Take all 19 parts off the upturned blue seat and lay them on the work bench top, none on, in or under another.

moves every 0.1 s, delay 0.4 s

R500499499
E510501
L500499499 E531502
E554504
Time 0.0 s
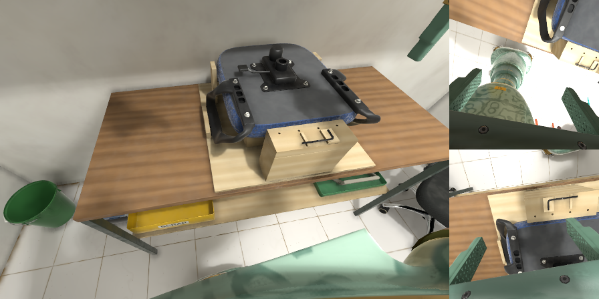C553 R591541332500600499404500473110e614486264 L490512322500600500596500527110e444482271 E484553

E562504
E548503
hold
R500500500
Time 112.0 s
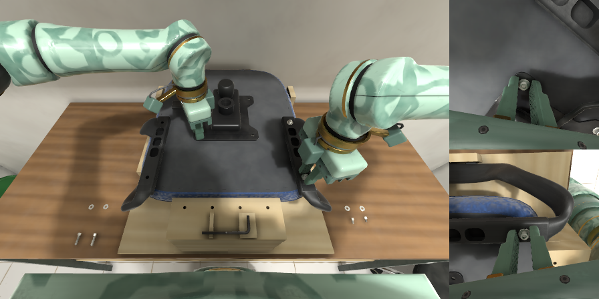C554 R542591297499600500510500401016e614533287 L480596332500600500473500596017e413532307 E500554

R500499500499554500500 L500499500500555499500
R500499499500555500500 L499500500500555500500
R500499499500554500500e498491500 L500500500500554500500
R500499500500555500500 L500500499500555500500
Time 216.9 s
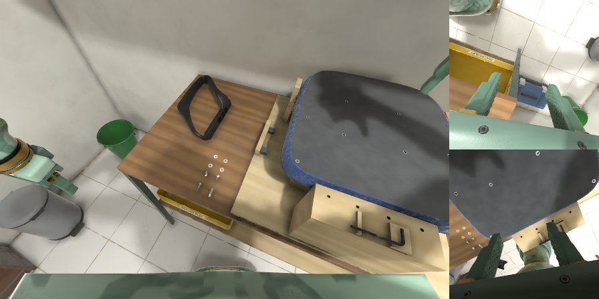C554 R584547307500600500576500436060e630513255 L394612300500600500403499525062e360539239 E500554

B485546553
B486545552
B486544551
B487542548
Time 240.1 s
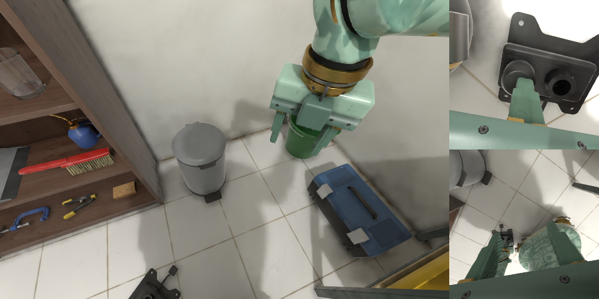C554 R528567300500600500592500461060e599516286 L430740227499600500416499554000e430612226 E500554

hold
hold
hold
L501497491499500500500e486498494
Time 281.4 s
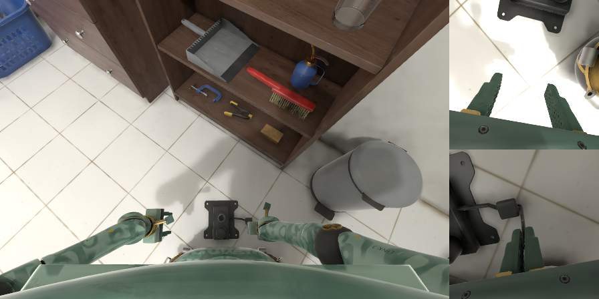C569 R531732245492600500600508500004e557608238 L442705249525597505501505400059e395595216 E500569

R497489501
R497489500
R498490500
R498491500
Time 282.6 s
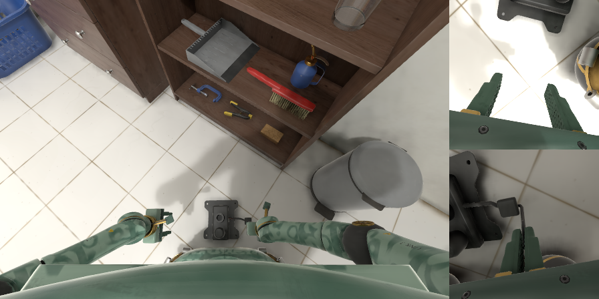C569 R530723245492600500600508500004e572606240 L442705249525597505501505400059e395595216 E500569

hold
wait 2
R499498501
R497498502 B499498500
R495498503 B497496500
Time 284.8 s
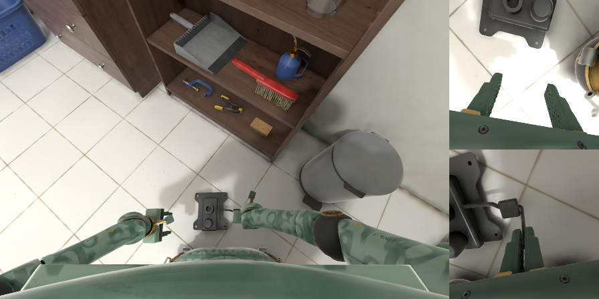C569 R516724256492600500600508501004e556606245 L442705249525597505501505400059e394595216 E500569

hold
hold
R499496500 L501500500
R498493500501500501500 L502500500
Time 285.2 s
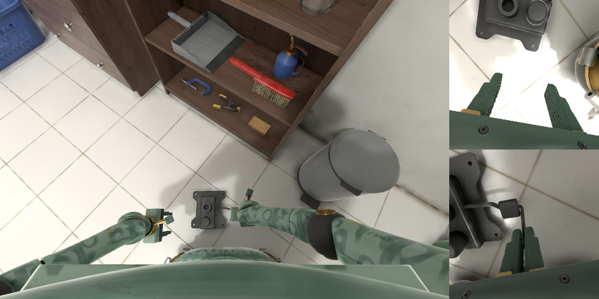C569 R513724258492600500600508501004e553606246 L442705249525597505501505400059e395595216 E500569

R497490500 L503501500
R496487500 L504502500500500499500
R495485500 L505503500
R494484500 L507504501500500499500
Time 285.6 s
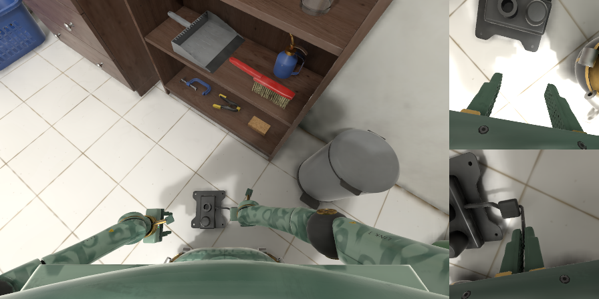C569 R513723258492600500600508501004e553606246 L442705249525597505501505400059e395595216 E500569

R493485500 L509504501500500498500
R493485500 L509504500
R492485500 L509505499500500498500
R492485500 L510505500
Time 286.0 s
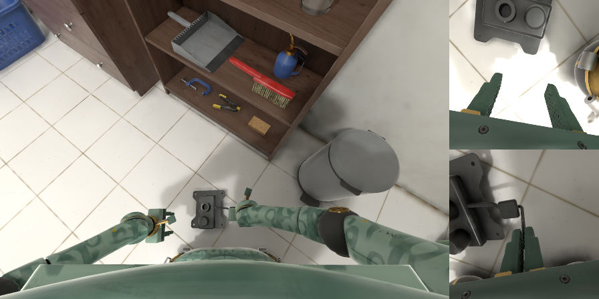C569 R512717258493600501600507501004e560606247 L444706249526597505501505400059e396596216 E500569

R491485500 L509505501500500499500
R490485500 L509505501500500498500
R490486500 L510505500
R490486501 L509505500500500499500
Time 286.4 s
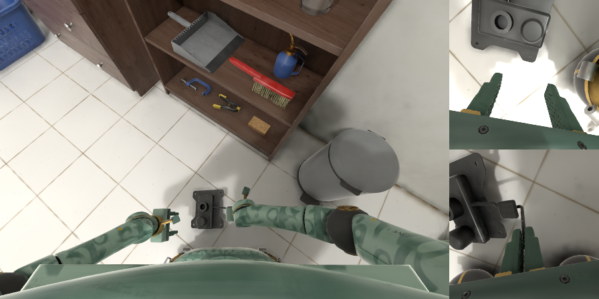C569 R509711258493600501600507501004e564606247 L448709249529596505501505400059e399598218 E500569

R489486500 L509504501501499498500
R488487500 L509504500
R488487500 L508504500500500499500
R488487500 L508504500
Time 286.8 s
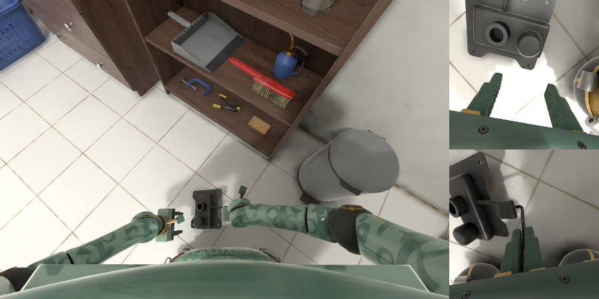C569 R505705258493600501600507501004e566605248 L452711249531595505501504400059e403600219 E500569

R488488500 L507503500500500499500
R488490500 L505502500500500499500
R491492500 L503502500500500499500
R494495499 L502501500
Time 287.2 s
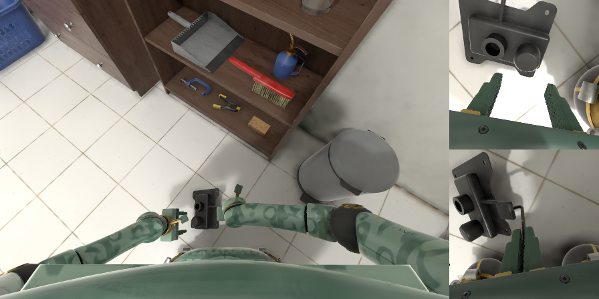C569 R501699258493600501600507501004e566605248 L456713250533594505502505400059e406602220 E500569

hold
hold
hold
hold
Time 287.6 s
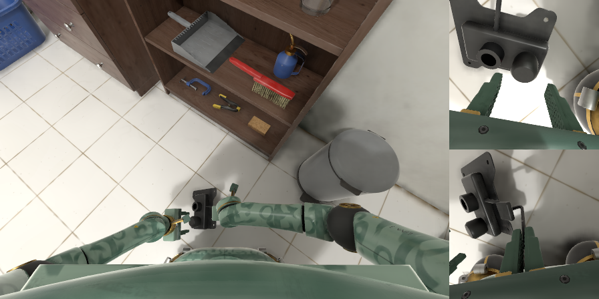C569 R497696258492600501600508501004e564605249 L458715249534594505502505400059e408603222 E500569

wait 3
L501504499499500500500
L503508500
L504512501498501501500
L505515501497501501500
L504514500498501501500
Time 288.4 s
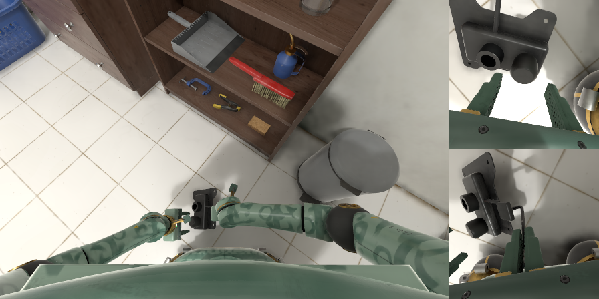C569 R497696258492600501600508501004e564605249 L458715249534594505502505400059e408603222 E500569

L503510501499501501500
hold
hold
hold
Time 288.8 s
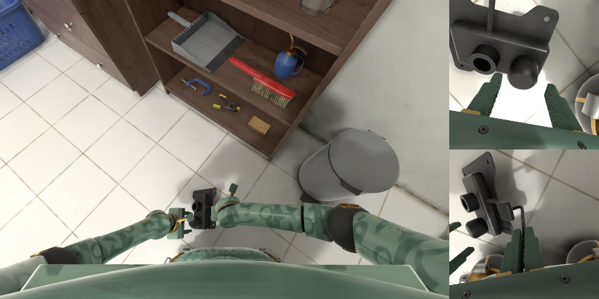C569 R497696258492600501600508501004e564605248 L460721250533594501501501400059e414605227 E500569

L501501500
L501502500
L502503500
L501504499
L502505500
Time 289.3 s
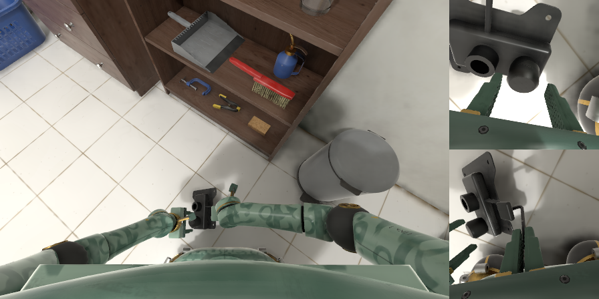C569 R497696258492600501600508501004e564605249 L461723250533594501500501400059e417606230 E500569

L502505500
L502505500
L501505500
L502505500
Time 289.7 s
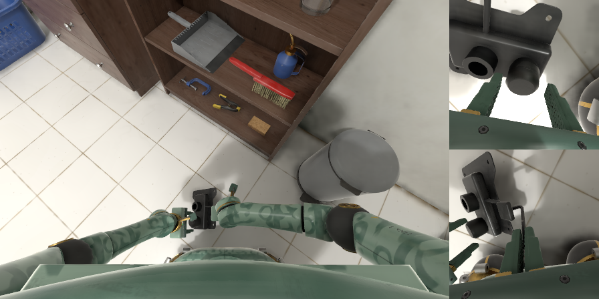C569 R497696258492600501600508501004e564605249 L462724250533594501500500400059e419606231 E500569

L501505500
L501505500
L501505500500500501500
L502504500
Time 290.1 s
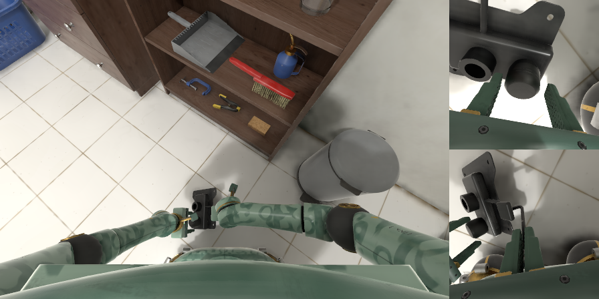C569 R497696258492600501600508501004e564605248 L462727250533594501500500400059e424607233 E500569

L501504500
L501503499
hold
hold
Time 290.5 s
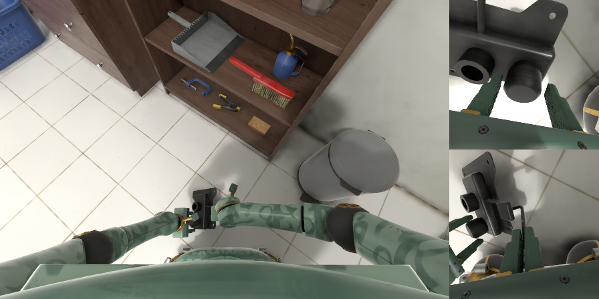C569 R497696258492600501600508501004e564605248 L463729250533595501500500400059e429608235 E500569

hold
L500500501500500500460
L500500502500500500460
L500499501500500500460
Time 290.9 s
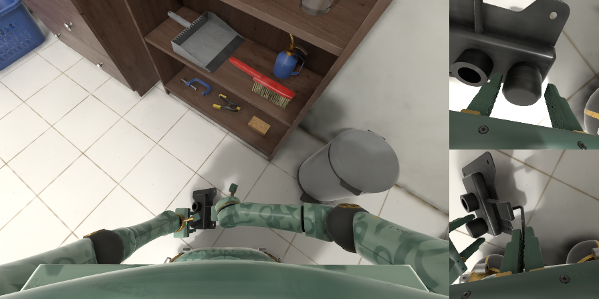C569 R497696258492600501600508501004e564605249 L463730250533595501500500400059e434608235 E500569

L500499500500500500490
R499498500 L501499500500500500490
L501499500500500500490
R499498500500500501500
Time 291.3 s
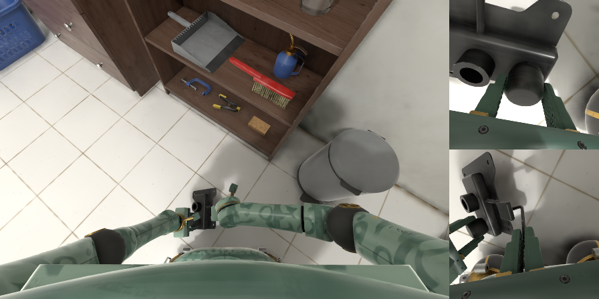C569 R497696258492600501600508501004e564605248 L463730250533595500500500400048e435608236 E500569

hold
hold
hold
L500498501500500501500
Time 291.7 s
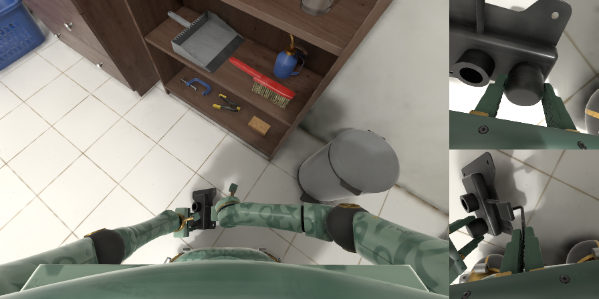C569 R497696258493600501600507501004e564605248 L463730250532595500500500400048e434608236 E500569

L500497501
L499496501500500503500
L499494501501500504500
L500493500501501504500e484498497
L499493501502501504500e486499494
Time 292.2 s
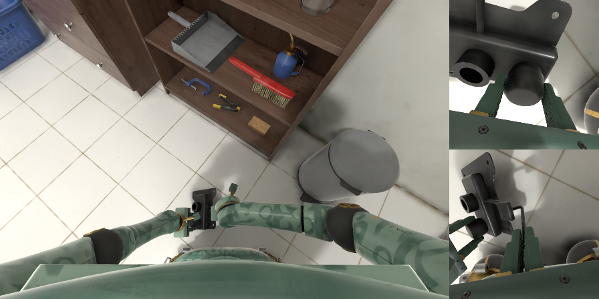C569 R497695258493600501600507500004e564605249 L463730250531595500501499400048e434608236 E500569

L498495503503500503500
L498496503
hold
L499497501502500500500
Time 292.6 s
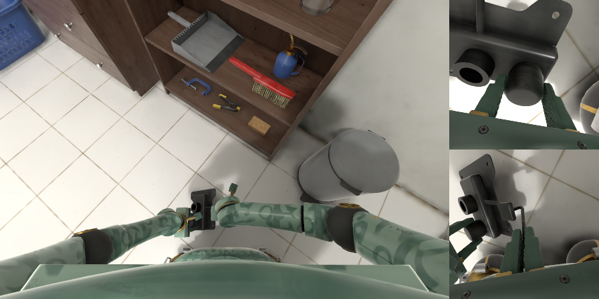C569 R497695258493600501600507500004e564605249 L462728249524597498500498400048e428608236 E500569

L500498501
hold
hold
L500497500501501501500
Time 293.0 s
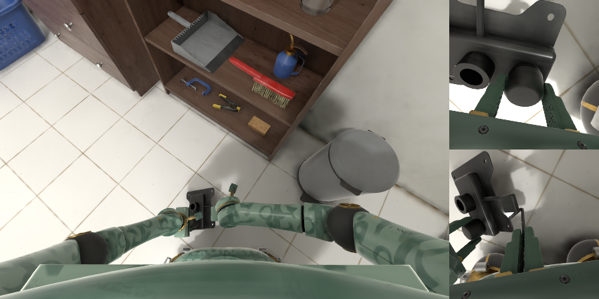C569 R497695257492600500600508501004e564605248 L462728250522597499502499400048e426607234 E500569

R500499500 L499496500501501502500
R501499500 L498494500502501503500
R502500500 L497492501502501505500
R503500501 L497491501502501506500
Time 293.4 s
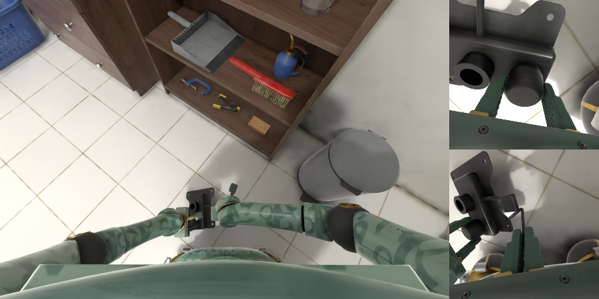C569 R497695258492600500600508501004e564605249 L462727250522598499502499400048e426607234 E500569

R504500500 L497487501502501506500
R504499500 L496487501501501506500
R504500500 L496489502502501505500
R504500500 L497490502502500505500
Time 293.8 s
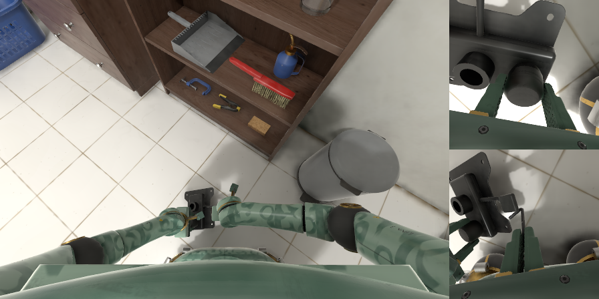C569 R497696258492600500600508501004e565605248 L461726250516599499502499400048e424607232 E500569

R506500499 L496490501502500506500
R511501499 L497489502502500506500
R515501500 L498489502502500505500
R517501500 L496490502502501506500
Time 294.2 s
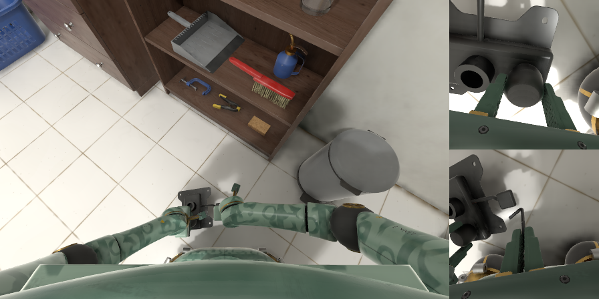C569 R499696258491600501600509501004e566605248 L460722250507600499500499400048e422607228 E500569

R519502500 L495490501502501506500
R519502499 L495490502502500506500
R520501500 L494490502502500506500
R519501500499500499500 L495490503502500506500
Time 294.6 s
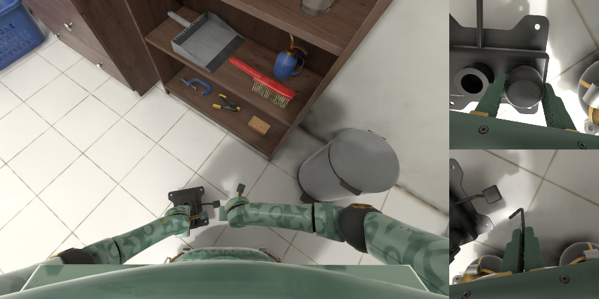C569 R504696258492600501600508501004e570605248 L458719251497600499501499400048e422607226 E500569

R517500500 L495491502502500505500
R513500499 L496493502502500504500
R509500500 L497494501501501503500
R504500500 L499495501502500502500
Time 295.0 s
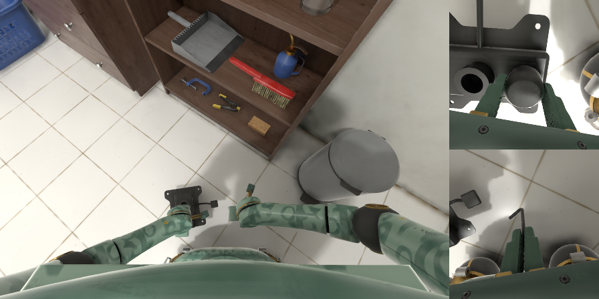C569 R513697258492600501600508500004e577603248 L455716251488599499501499400048e422607225 E500569

L500496501503500501500
L500496500503500501500
hold
hold
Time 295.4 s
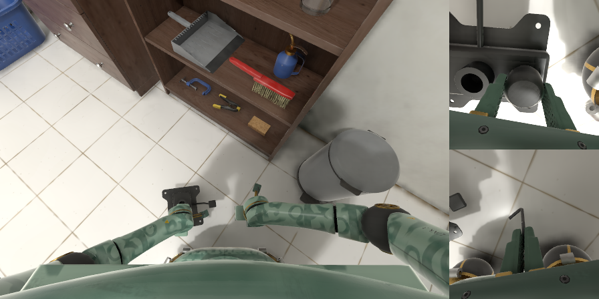C569 R518698258492600500600508501004e581602248 L453714252483599499500499400048e422607225 E500569

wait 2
R500499499 L501496501
R500498499
hold
L500496501503500501500
hold
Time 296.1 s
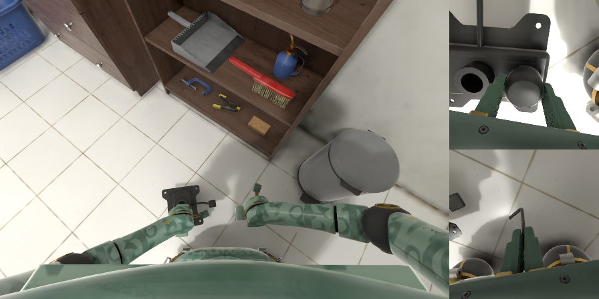C569 R518698258492600500600508501004e582602248 L453714252482598500501500400048e422607224 E500569

hold
R502498501 L500494501
R505496501 L499491503502500500500
R508492501500501499500 L498487504502499499500
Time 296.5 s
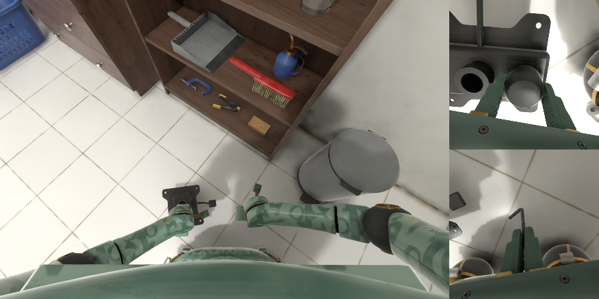C569 R518697258492600500600508501004e582602248 L454714252482598501501501400048e422607224 E500569

R511489502500502499500 L497483505502499498500
R516487503500503499500 L496479506502499497500
R519484504500503499500e520490504 L496476508502498496500
R522481505500503498500 L495472509502498496500
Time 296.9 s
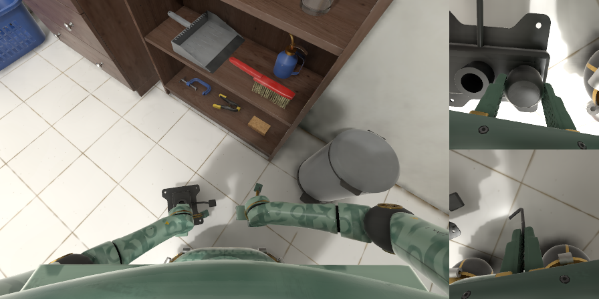C569 R519697258492600500600508501004e583601248 L453713252483598501501501400048e421607224 E500569

R524479505500503498500 L494470509503498496500
R525479505500504498500 L494470509503498496500
R525479505500504498500 L494469509502498496500e478490501
R524477505500504498500 L495466510502497496500e478490502
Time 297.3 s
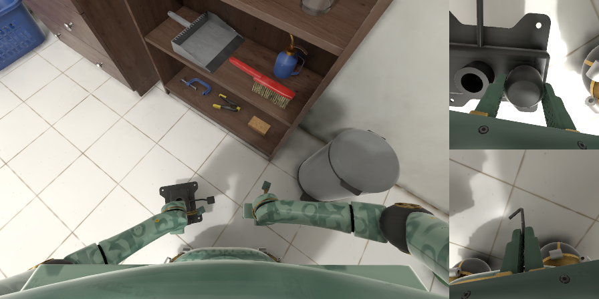C569 R526691259494600500600506497004e590598249 L452706255488599500503500400048e414605222 E500569

R523475506500504498500 L494464510502497497500e481490499
R522473506500504498500 L494463508502498498500e483490497
R520471506500505499500 L494461509503498498500e484490498
R518468506500505499500 L494458508502498499500e484489499
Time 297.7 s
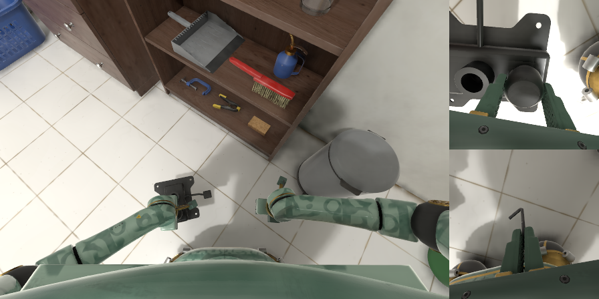C569 R537682262497600500600503491004e601592249 L449694258495600500506500400048e404601220 E500569

R517466507500505499500 L493456508502498500500e486489501
R516463507500505500500 L493455508502497500500e487490501
R515462507500505500500 L493455508502497501500
R514462507500506500500 L494455508503498501500
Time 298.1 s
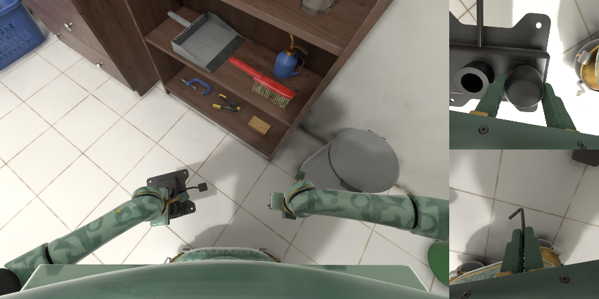C569 R546670264499600500599501484004e611584248 L447678262499600500511500401048e395596219 E500569

R514462507500506500500 L494455508503498501500
R515462508500506500500 L493455509502498501500
R514462508499505500500 L494455509502498500500
R513465507499505500500 L495458508503498500500
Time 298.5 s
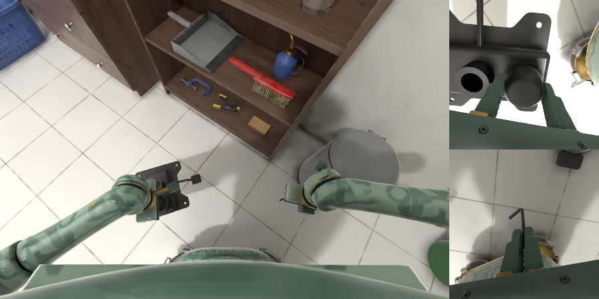C569 R554654267500600501597500477004e620574248 L443660264498600499515499401048e389592220 E500569

R512468506500505500500 L494462507503498501500
R510474505500504500500 L496468506502498501500
R508480504500503500500 L497473505
R505486502 L498481504503499500500
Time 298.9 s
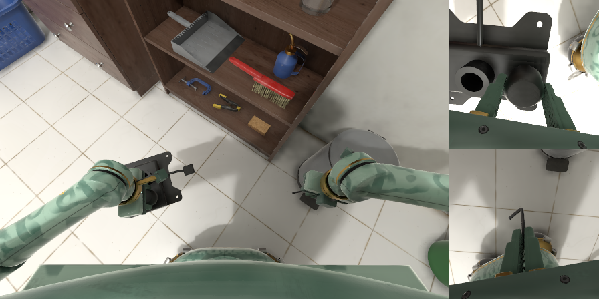C569 R560637271500600500595500469004e627563247 L440642267498600499519500402048e384588224 E500569

R503491501 L498487503
R502496500 L499491502
R501498500 L500494501502500501500
hold
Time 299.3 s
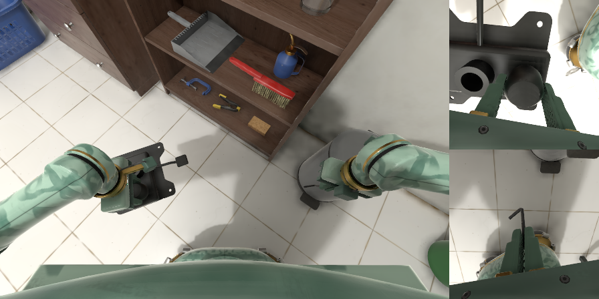C569 R565626273500600500593500463004e631554246 L438629270497600499521500402048e380583230 E500569

hold
hold
hold
L500494500
